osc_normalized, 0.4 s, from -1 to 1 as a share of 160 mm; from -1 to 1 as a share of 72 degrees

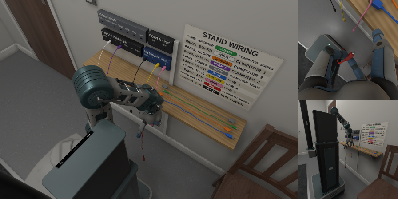R -95 -373 811, 15 -15 -98, -99 -1 -15, 6, tips 0 -15 153, 97 0 156, 0 10 152, -97 0 156. Base. Camera -399 66 1693, 35 -50 -80, -82 -58 0

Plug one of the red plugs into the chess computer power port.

[-0.207, -0.053, 0.370, -0.061, -0.035, -0.308, 1.00, 0.000, 0.000, 0.000, 0.000, 0.000, 0.000, 0.000, 0.000, 0.000, 0.000, 0.000, 0.000, 0.000, 0.000, 0.000]
